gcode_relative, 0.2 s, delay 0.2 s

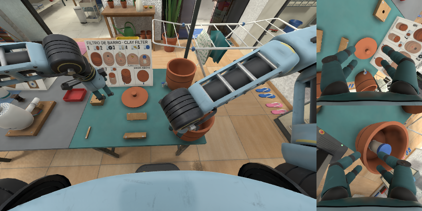R 295 -113 202, 28 -27 -92, 65 -66 39, 36, tips 19 -26 131, 19 26 131, -19 26 131, -19 -26 131. L 457 219 245, 41 7 -91, 81 42 40, 58, tips 19 37 131, 19 -38 131, -19 -37 131, -19 37 131. Base. Camera 124 -2 589, 55 -3 -83, -5 -100 0

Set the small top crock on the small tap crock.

T1 G91 G1 X-0.4 Y-0.3 Z0.0 A0.0 B0.0 C0.0 S35.7
T2 G91 G1 X0.7 Y37.7 Z2.2 A0.2 B-0.8 C1.0 S58.4
